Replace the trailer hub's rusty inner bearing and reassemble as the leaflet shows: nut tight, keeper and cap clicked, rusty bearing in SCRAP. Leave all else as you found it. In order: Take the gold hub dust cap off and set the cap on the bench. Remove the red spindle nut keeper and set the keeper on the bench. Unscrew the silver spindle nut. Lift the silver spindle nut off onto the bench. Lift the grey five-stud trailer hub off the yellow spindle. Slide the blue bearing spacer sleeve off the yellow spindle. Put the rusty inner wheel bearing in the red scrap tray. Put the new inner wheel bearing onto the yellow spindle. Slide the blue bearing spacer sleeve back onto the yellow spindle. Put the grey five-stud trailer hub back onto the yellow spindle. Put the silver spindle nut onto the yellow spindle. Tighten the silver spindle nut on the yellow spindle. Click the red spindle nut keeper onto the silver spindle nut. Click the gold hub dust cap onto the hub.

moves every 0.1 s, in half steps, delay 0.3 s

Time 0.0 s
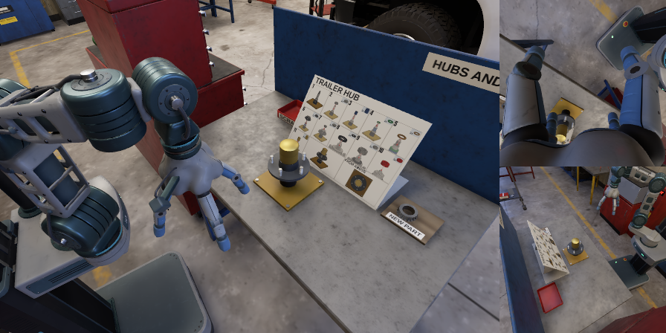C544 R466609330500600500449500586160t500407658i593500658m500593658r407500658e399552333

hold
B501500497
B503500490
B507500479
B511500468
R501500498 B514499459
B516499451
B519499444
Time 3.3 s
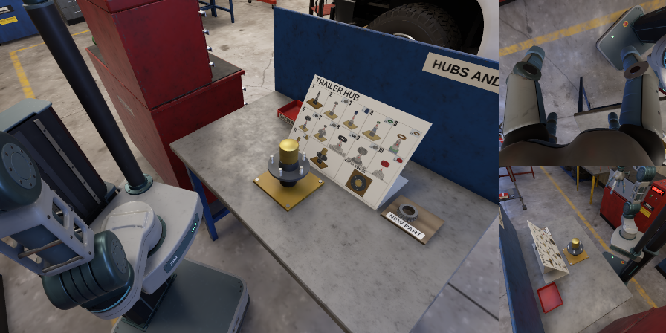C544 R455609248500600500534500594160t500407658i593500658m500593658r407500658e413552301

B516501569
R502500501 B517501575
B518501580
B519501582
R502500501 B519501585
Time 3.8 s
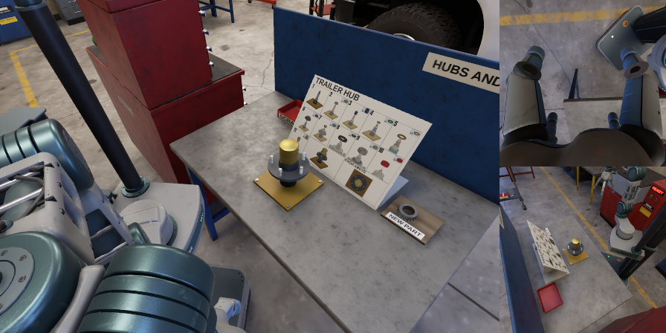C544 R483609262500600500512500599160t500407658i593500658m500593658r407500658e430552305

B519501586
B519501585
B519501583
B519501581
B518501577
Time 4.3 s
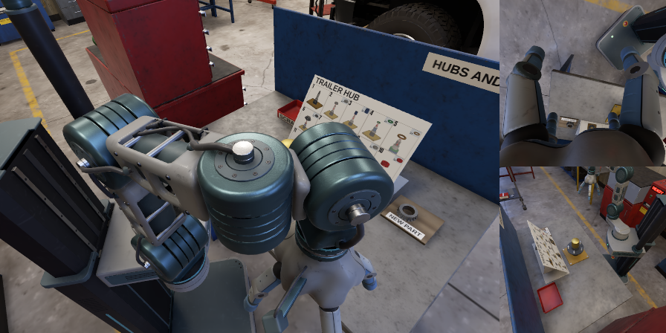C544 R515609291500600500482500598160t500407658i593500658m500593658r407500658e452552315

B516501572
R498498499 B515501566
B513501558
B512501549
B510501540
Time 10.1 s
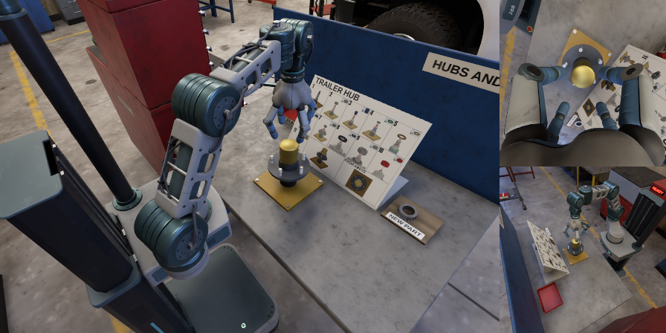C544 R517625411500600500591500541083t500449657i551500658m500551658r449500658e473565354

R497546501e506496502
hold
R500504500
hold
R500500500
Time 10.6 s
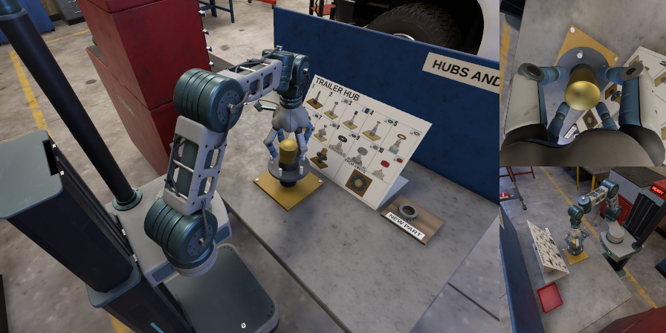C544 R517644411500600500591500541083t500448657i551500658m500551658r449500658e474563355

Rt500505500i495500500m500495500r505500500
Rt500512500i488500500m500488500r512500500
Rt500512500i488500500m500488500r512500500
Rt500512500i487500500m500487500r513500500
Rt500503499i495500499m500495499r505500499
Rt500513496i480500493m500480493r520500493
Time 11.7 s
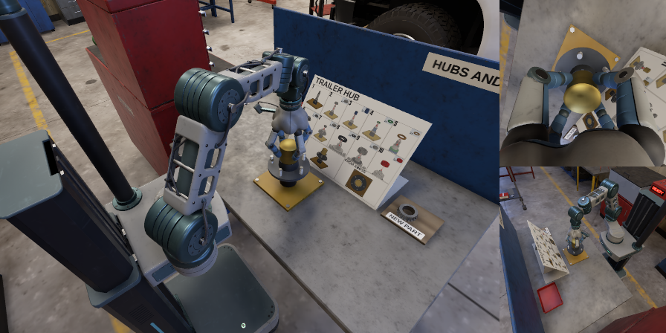C544 R517644411500600500591500541053t500464657i536500657m500536657r464500657e475563355

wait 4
R500496500
hold
hold
R500484500
R500472500
R500462500e504484491
R500460500
R502446501
R498434503
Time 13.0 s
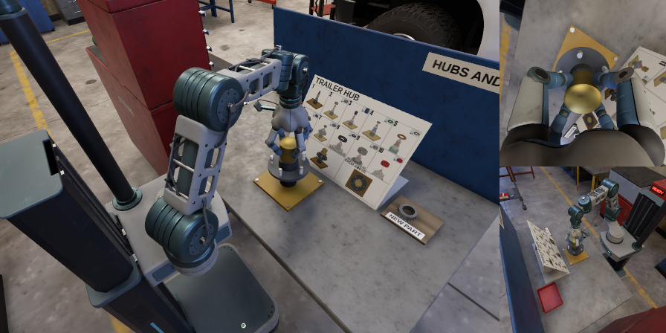C544 R517641411500600500591500541053t500464656i536500657m500536657r464500657e474562354

R496440517
R494458537
R489478563
R484494581
R481500596
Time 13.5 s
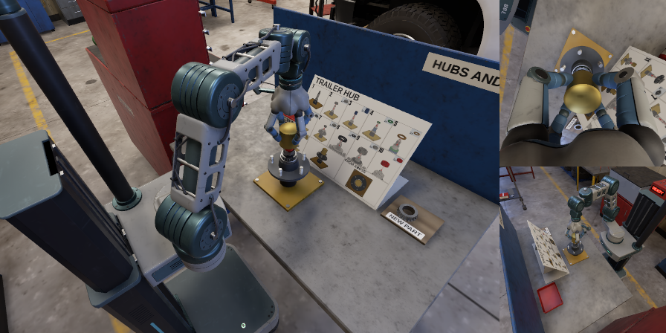C544 R516627412500600500591500541053t500464656i536500657m500536657r464500657e475559353

R481500606
R479500609
R478502611
R478500611
R479502609
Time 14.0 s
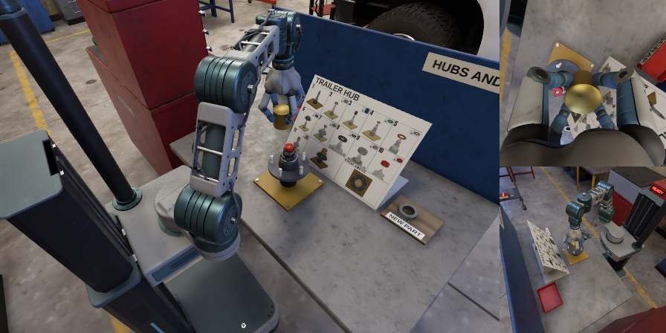C544 R512625434500600500591500541053t500464656i536500657m500536657r464500657e482563369

R479508609t500531485
R480516607
R480536600
R484558588e501492570
R488580564
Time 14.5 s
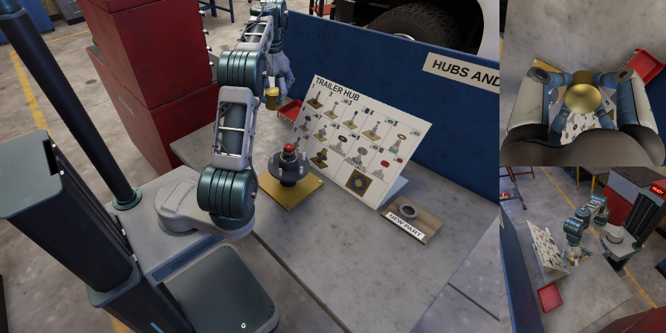C544 R507625463500600499591501541053t500464656i536500657m500536657r464500657e488570394

R490596544
R495606521
R500610507
R500610500
R502604497e505540506
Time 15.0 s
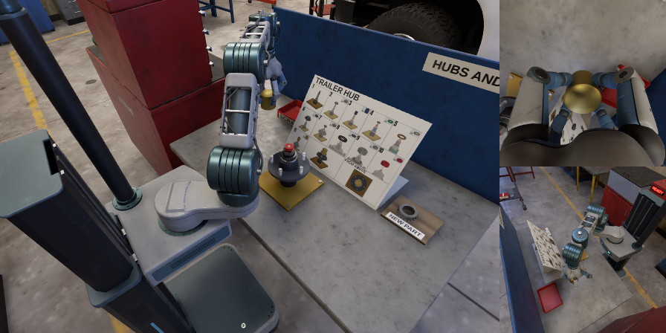C544 R503642483500600499591501541053t500464656i536500657m500536657r464500657e488574413

R501584496e503534502
R502562497
R500542500
R500528500
hold
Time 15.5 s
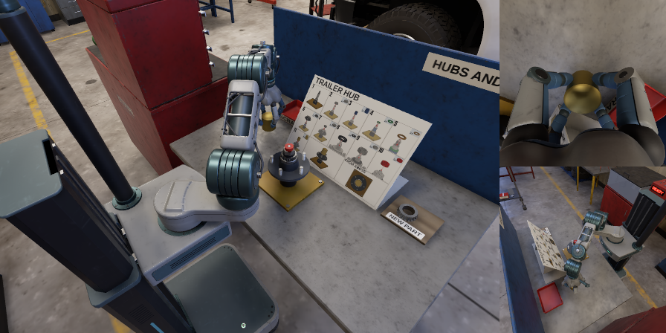C544 R503669484500600499591500541053t500464656i536500657m500536657r464500657e489583417

hold
hold
R500500500t500516494i474500489m500474489r527500488
Rt500501500i500500501m500501500r500500501
Rt500498500i502500500m500502500r498500500
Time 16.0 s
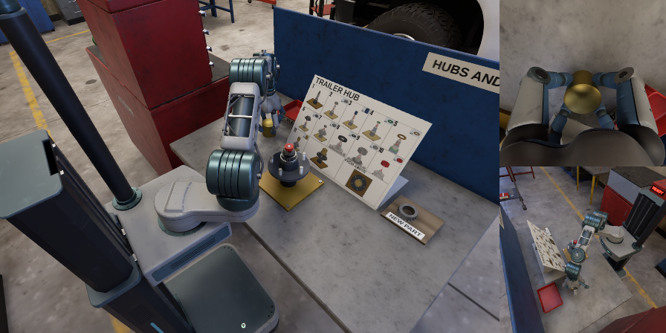C544 R503675484500600500591500541053t500464656i536500657m500536657r464500657e490585418

Rt500496500i504500500m500504500r496500500
Rt500491500i509500499m500509500r491500499
Rt500490501i510500500m500509500r490500500
Rt500494501i507500500r494500500
Ri503500500
R500492500m500501500
R500476500
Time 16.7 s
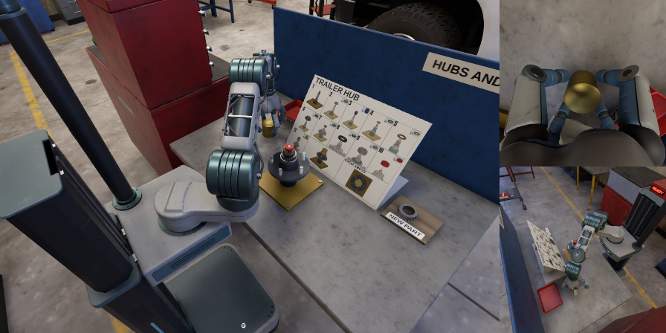C544 R503675484500600500591500541072t500454657i545500657m500545657r455500657e490585418

R500456500
R500442500
R498442499
R500452500
R500470500
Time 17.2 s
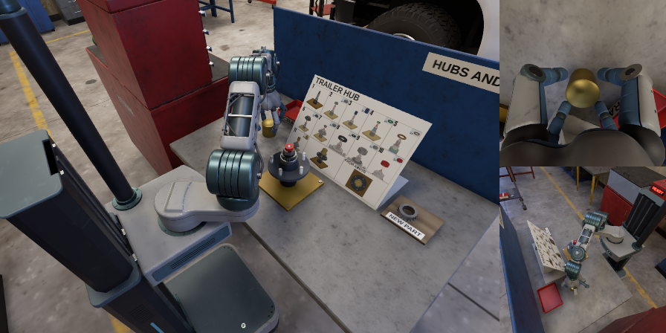C544 R503670484500600500591500541076t500452657i548500657m500548657r453500657e489583417

R500488500
hold
R500500500
hold
hold
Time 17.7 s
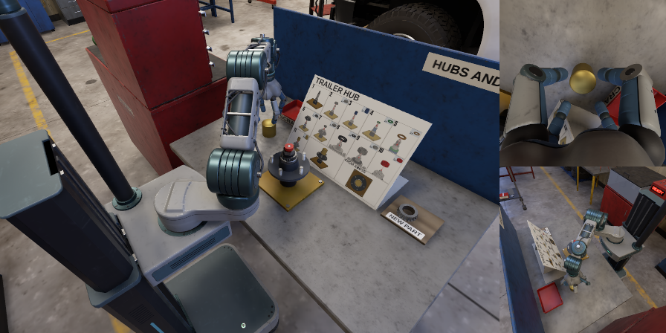C544 R503660484500600500591500541076t500452657i548500657m500548657r453500657e489579415

hold
hold
R500502500
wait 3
R500476500t500512500i489500500m500488500r512500500
R501450498
R501422496t500512500i489500500m500488500r512500500e497480486
R501406491t500505500i496500500m500495500r505500500e497476483
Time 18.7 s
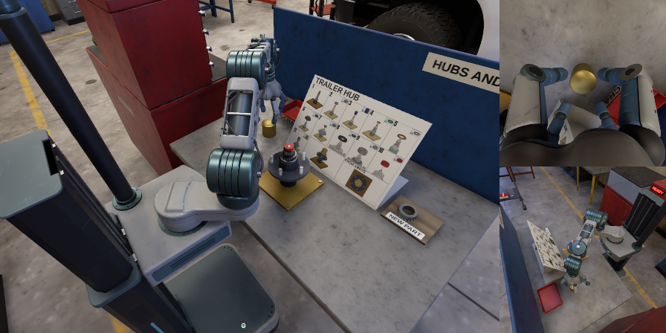C544 R503661484500600500591500541076t500452657i548500657m500548657r453500657e489579415

R505404475t500503500i496500500m500496500r504500500e497466472
R509412451t500503499i496500499m500495499r505500499e500466454
R515434425t500513495i481500493m500481493r519500493e499464430
R518458406t500504499i495500499m500495499r505500499
R518482399t500497502i503500502m500504502r495500502
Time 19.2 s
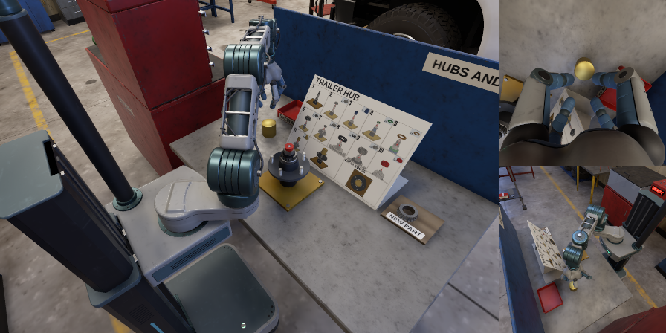C544 R503641482500600500591500542049t500466657i536500657m500534657r466500657e488573411

R520494395t500493503i508500504
R520498393
R520500393
R519500394r499500500
R520500395
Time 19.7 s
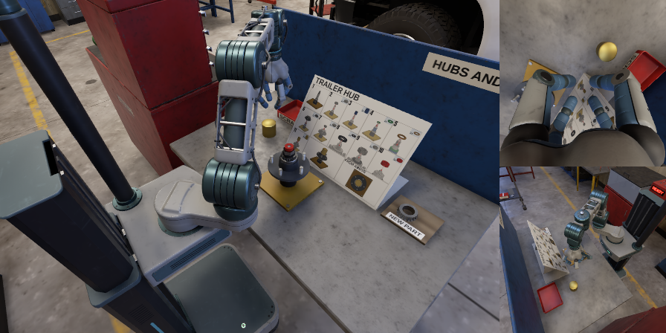C544 R508631458500600501591499541042t500469657i531500657m500530657r470500657e487563389

R520500395
R520500395
R518500406
R514504422
R511520445
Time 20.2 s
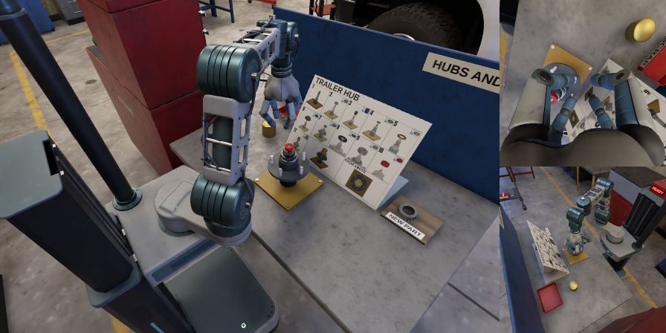C544 R513631430500600501591500541045t500468658i532500658m500532658r468500658e483557365

R508536464
R504542483
R501540496
R500524500
R500508500
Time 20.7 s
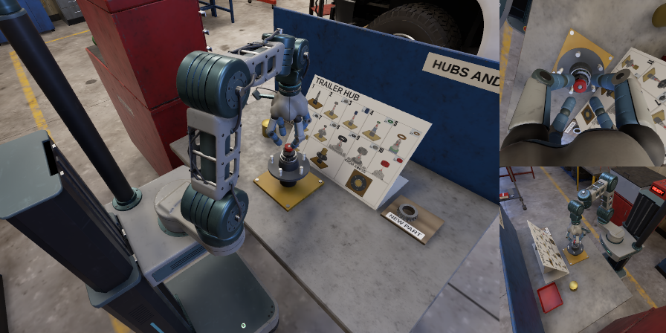C544 R516635412500600500591500541045t500468658i532500658m500532658r468500658e478554352

hold
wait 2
Rt500512500i488500500m500488500r512500500
hold
Rt500513500i487500500m500487500r512500500
Rt500504499i494500498m500494498r506500498
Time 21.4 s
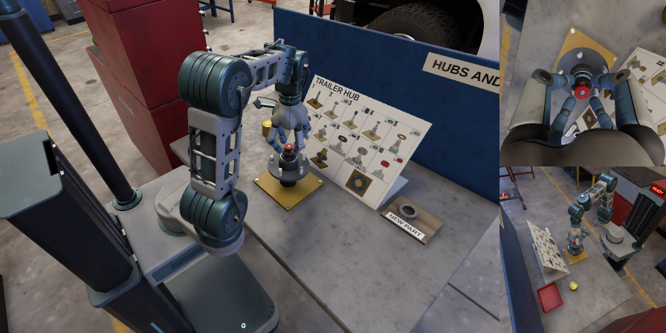C544 R516640411500600500591500541045t500468658i532500658m500532658r467500658e479555353

Rt500512493i482500490m500481489r519500489
Rt500520487i471500480m500469479r532500479
Rt500522486i469500478m500466477r534500477
Rt500523486i468500477m500465476r535500476
Rt500525484i464500474m500462472r538500472
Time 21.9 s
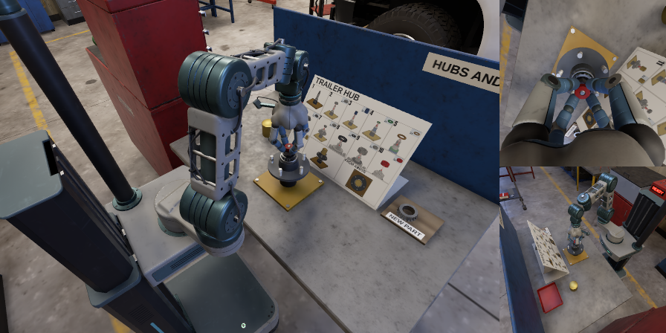C544 R516640411500600500591500541023t500479658i520500657m500521658r478500658e479555353

Rt500528482i461500470m500458468r542500468
Rt500529480i459500467m500457465r543500465
hold
Rt500529481
hold
R502494501t500524485i465500475m500462472r538500473
Rt500520489i471500481m500468479r532500479
Rt500522487i469500478m500466476r534500476
Rt500525485i465500474m500462472r538500472
Rt500528482i461500470m500458467r542500468
R501492503t500529481i459500468m500457465r543500466
R501484503
R500472500i460500468
R500464500
R503466495t500527483i462500471m499459468r541500469
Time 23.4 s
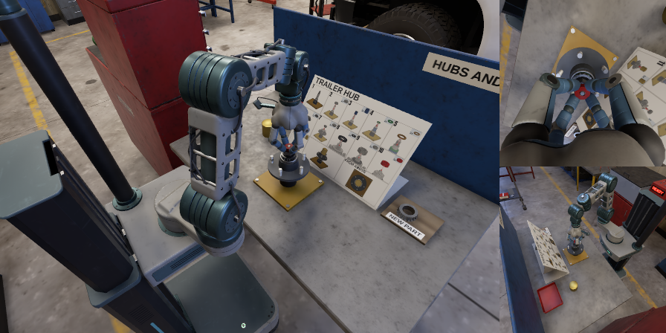C544 R516641411500600500591500541020t500481656i519500656m500520657r479500657e479555353

R514470483t500522487i469500478m499465475r535500476
R527474468t500520489i471500481m499468478r532500479
R542484449m499467478
R554494435m499467478
R562500423
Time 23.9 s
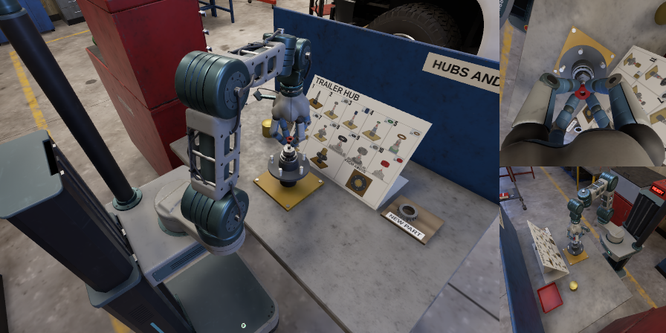C544 R518633410500600500591500541021t500481656i519500656m500520657r479500657e478554351

R567504420t500522488i469500479m499465476r535500477e507510478
R568512418t500525485i465500474m499461471r539500472
R564524420t500527482i461500470m499458466r542500467
R559544431t500529481i460500468m499457464r543500465
R549566442m499457464
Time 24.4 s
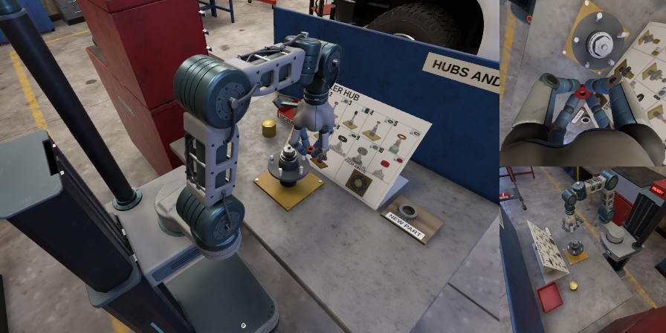C544 R532631393500600500591500541021t500480656i519500656m500520657r479500657e479555345

R536586457m499457464
R522598474
R511604488
R503606495e528526512
R500604500e533534515
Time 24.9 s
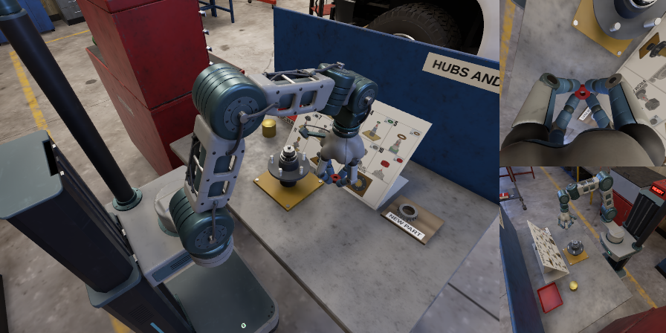C544 R546644376499600500591501541020t500481656i519500656m500520657r479500656e485558343

R498598503
R498578503
R499558502
R497538501
R497526501
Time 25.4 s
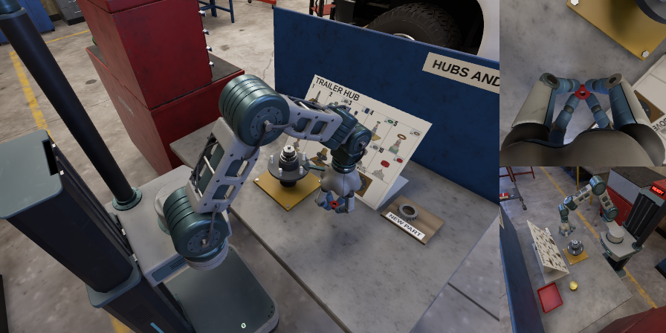C544 R547671374499600500591501541020t500481656i519500656m500520657r479500656e495565347

R499514502t500524486i465500475m499462471r538500472
Rt500519489i471500481m499467477r533500478
Rt500521488i469500479m499465475r535500476
Ri470500480m499466476r534500477
Rt500523487i467500477m499463473r537500474
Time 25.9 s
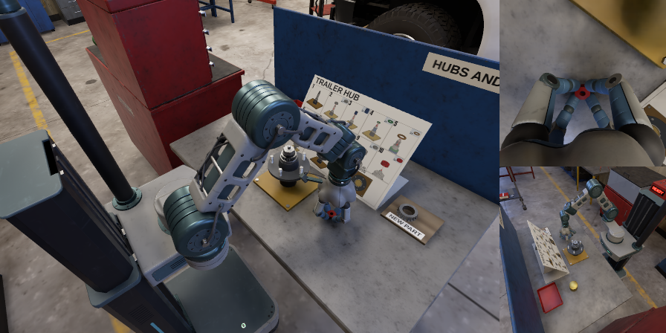C544 R547681374500600500591500541020t500481656i519500656m500520656r479500656e499569349

R502500501t500512494i482500490m499480489r520500489
R502498501t500499500i501500500m500500499r499500500
R500496500t500498500i502500500m500502500r498500500
Rt500496500i504500500m500504500r496500500
Rt500489500i511500500m500511500r490500500
Rt500488501i513500501m500512500r488500500
R500488500t500492501i510500501m500509500r492500500
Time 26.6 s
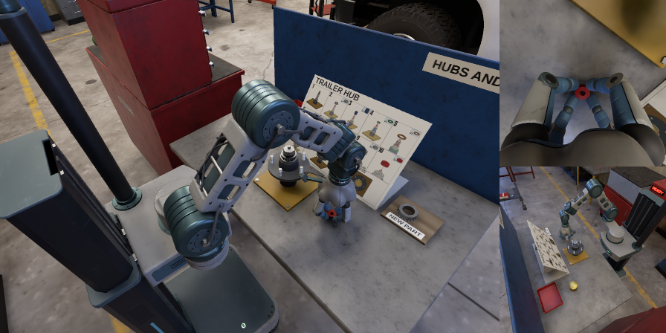C544 R547681374500600500591500541026t500478656i521500656m500523657r476500657e499569349

R500470500t500497501
R500444500
R500420500t500499500
R500402500
R500396500m500500501
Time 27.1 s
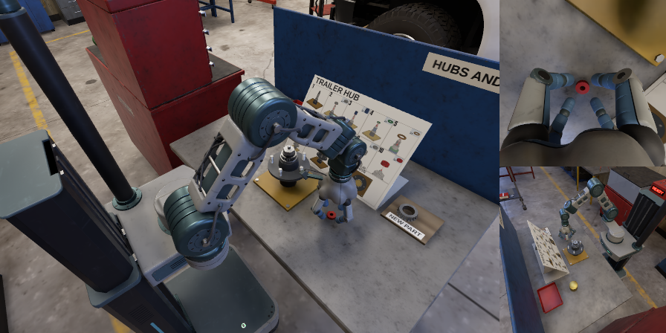C544 R547677374500600500591500541049t500466657i534500657m500534657r466500657e497567349

R498396503
R493396510e466484486
R483402522
R467410538
R455428556
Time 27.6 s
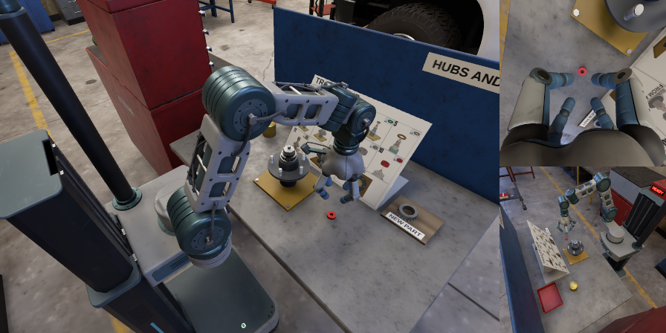C544 R547651375500600500591499541050t500465657i534500657m500535658r466500657e488559344

R446450569
R438470577
R433486580
R433496580
R436500577
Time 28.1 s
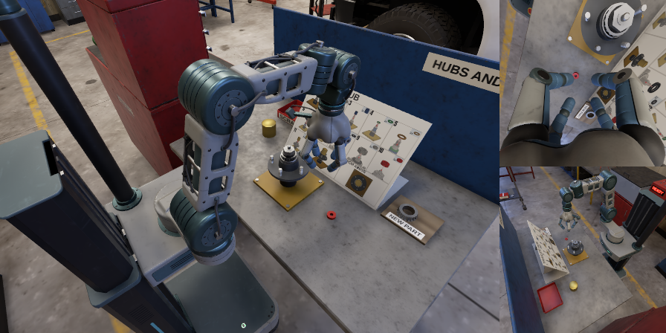C544 R536632387501600500591499541050t500465657i534500657m500535658r466500657e480555344

R444502568
R455508556
R469524539
R483544522
R492552509
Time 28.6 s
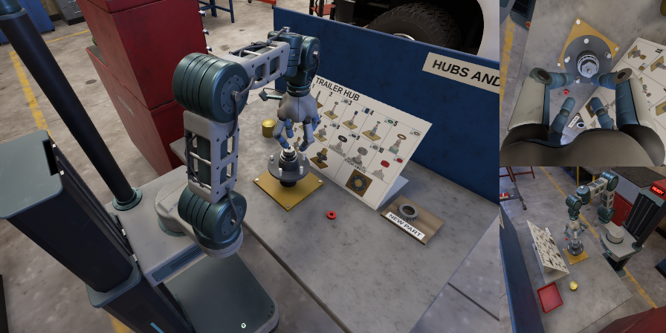C544 R520631407500600500591500541050t500465657i534500657m500535658r466500657e478554349

R498546503
R500532500
R501516498
hold
hold
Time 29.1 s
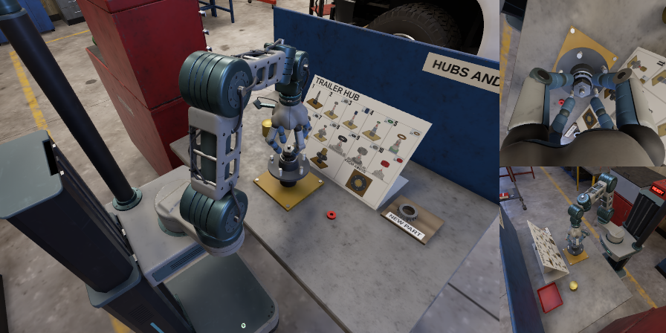C544 R516642411500600500591500541050t500465657i534500657m500535658r466500657e479555354

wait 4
R500502500
hold
hold
hold
Rt500511500i488500500m500487499r511500500
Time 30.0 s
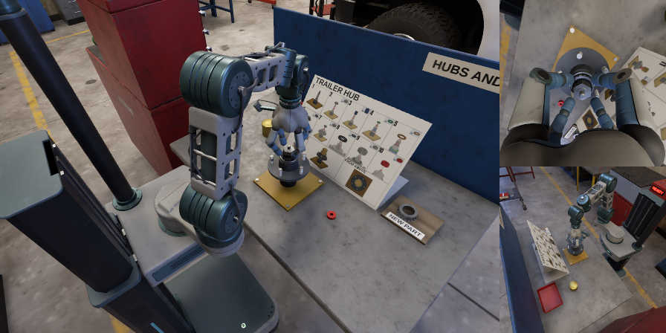C544 R517643411500600500591500541050t500465657i534500657m500535658r466500657e479555354

hold
Rt500512500i488500500m500487500r511500501
R500500500500498500500t500505500i495500500m500495500r510500500
Rt500505497i491500496m500491496r508500496
R500502500500492500500t500518490i472500484m500472483r527500484
R500500500500458500500t500529482i458500469m500457469r541500469
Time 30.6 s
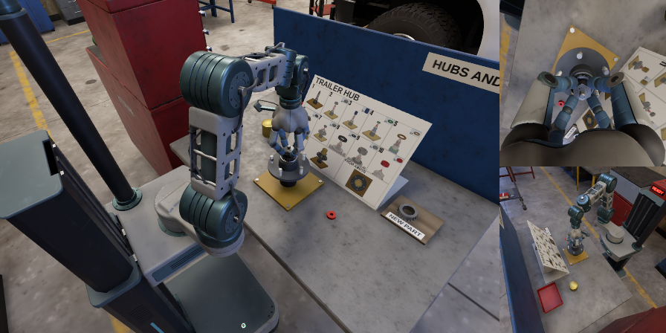C544 R517643411500600500591500541030t500475658i524500658m500525658r474500658e479555354

R500498500500420500500t500531480i455500465m500454464r545500465e497504498
R500498500500400500500
R500496500500396500500
R500496500500394500500
R500496500500392500500
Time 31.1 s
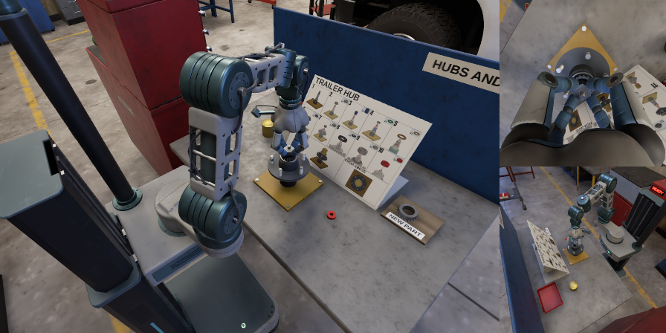C544 R517643411500600500569500573027t500477656i522500657m500523657r477500657e479555354

R502496501500392500500
R502496501500394500500
R502494501500394500500
R502494501499394497500
R502494501499394497500
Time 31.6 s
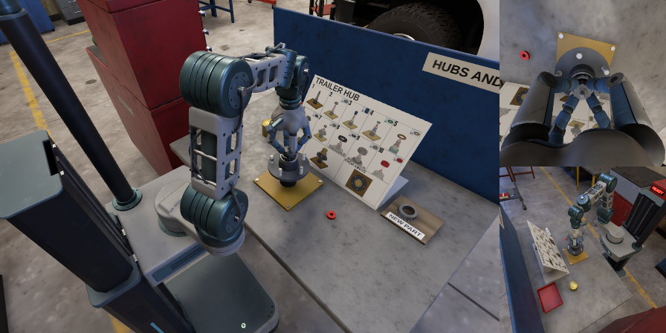C544 R516643411500600500479500598027t500477656i522500657m500523657r477500657e479555353

R502494501500394500500
R501494503500394500500
R501494503501394498500
R501494503501392498500
R501492503501392498500e495506497
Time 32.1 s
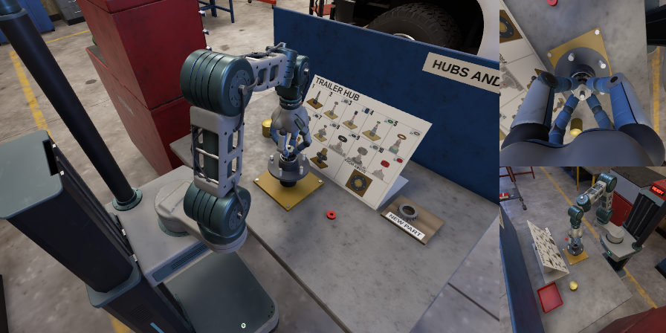C544 R516643411499600500408499539027t500477656i522500657m500523657r477500657e480554354

R501492503501394498500
R501492503501402498500
R501492503500436500500
R501492503501474498500
hold
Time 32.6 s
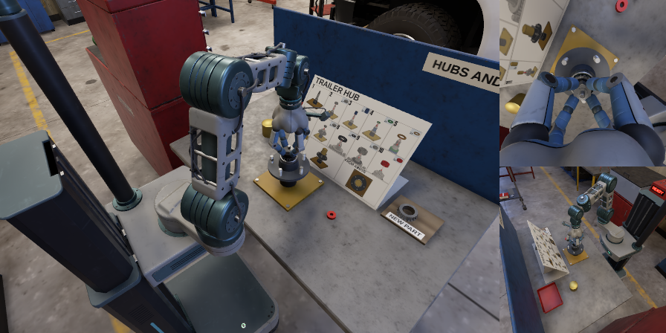C544 R517643411500600500415500448027t500477656i522500657m500523657r477500657e479555353

hold
Rt500523487i464500476m500463475r536500476
Rt500508497i487500494m500486494r513500494
Rt500499500i501500500m500501500r499500500
R499494502500504500500t500497500i503500500m500503500r497500500
R499494502t500495499i504500499m500504499r496500499
R499498502500510500500t500491500i510500499m500509499r492500499
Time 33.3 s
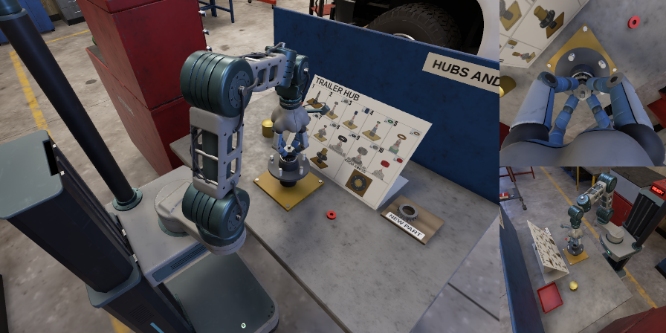C544 R517643411500600500427500432028t500477657i522500657m500523657r476500657e479555354

R500500500500546500500t500493501r493500500
R500502500500586500500i506500500m500505500
R500502500500608500500
R500500500500612500500
R498500499500614500500
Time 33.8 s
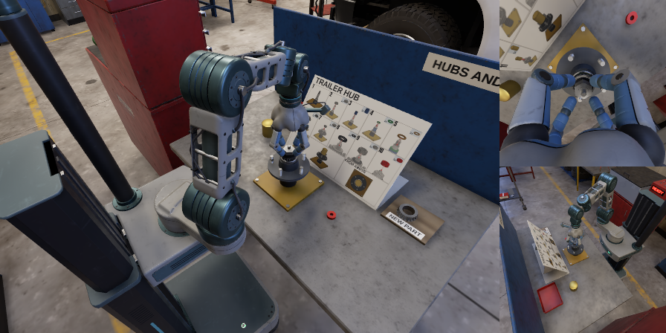C544 R517642411500600500418500443046t500468657i532500657m500532657r468500657e479555354

R498500499500614500500
R500500500500614500500
R500500500500614500500
R500500500500614500500e497506501
R500500500502614501500
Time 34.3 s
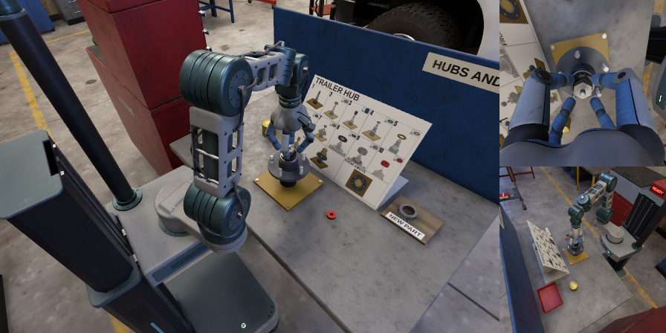C544 R516642411500600500408500538048t500467657i534500657m500534657r467500657e479554353

R499500497502614501500
R502502501500614500500
R502502501500614500500
R500500500500614500500
R500500500502614501500
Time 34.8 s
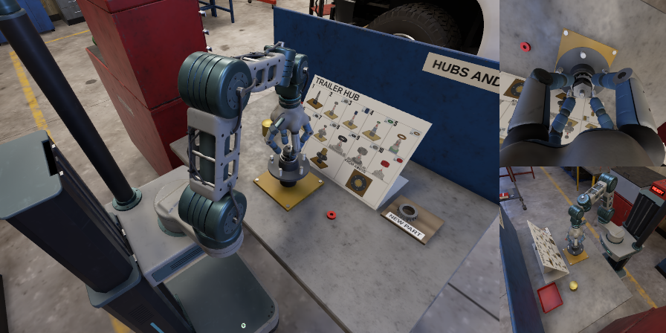C544 R516642411500600500486500599048t500467657i534500657m500534657r467500657e479555353

R500500500502614501500
R500500500500614500500e496508499
R500500500500614500500
R498500499500614500500
R500500500502614501500
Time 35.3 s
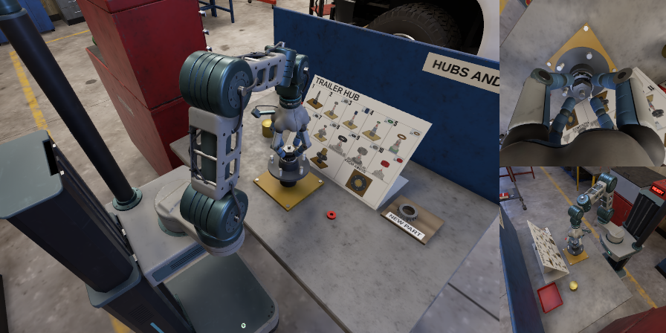C544 R517643411500600500578500563048t500467657i534500657m500534657r467500657e479555353

R500502500502614501500
R500500500500614500500
R500500500500614500500
R500500500500614500500
R501500498500614500500
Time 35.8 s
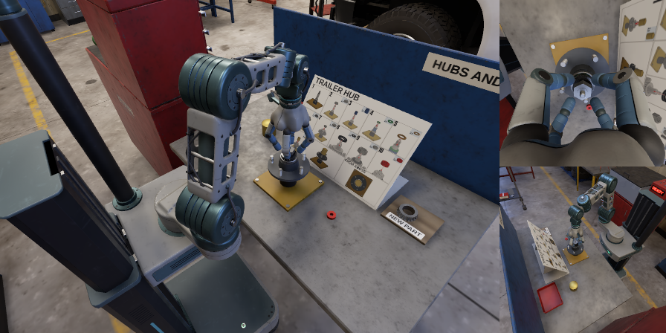C544 R517643411500600500594500465048t500467657i534500657m500534657r467500657e479556353

R500500500500614500500e496508499
R500500500500614500500
R498500499500606500500
R502500501500568500500
R502500501500526500500
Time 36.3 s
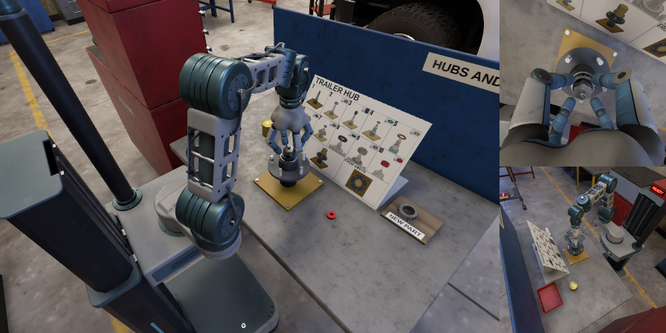C544 R517643411500600500518500402048t500467657i534500657m500534657r467500657e479556354

hold
hold
R500502500500500500500
hold
hold
